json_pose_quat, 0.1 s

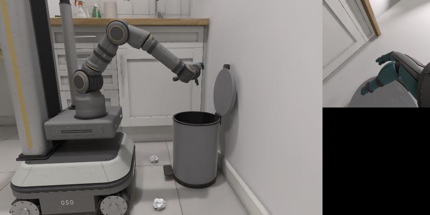R 594 115 560, 44 68 -59, 32 50 81, 81, tips 13 -8 104, 18 86 105, 3 86 105. Camera 328 -873 638, 6 97 -24, 100 -7 -1
{"arm": {"position": [0.594, 0.115, 0.560], "rotation": [0.129, 0.250, 0.855, 0.435], "gripper": 0.081, "thumb": [0.013, -0.008, 0.104], "index": [0.018, 0.086, 0.105], "middle": [0.003, 0.086, 0.105]}}

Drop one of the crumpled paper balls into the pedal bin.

{"arm": {"position": [0.545, 0.142, 0.511], "rotation": [0.087, 0.214, 0.903, 0.363], "index": [0.018, 0.087, 0.105], "middle": [0.003, 0.087, 0.105]}}
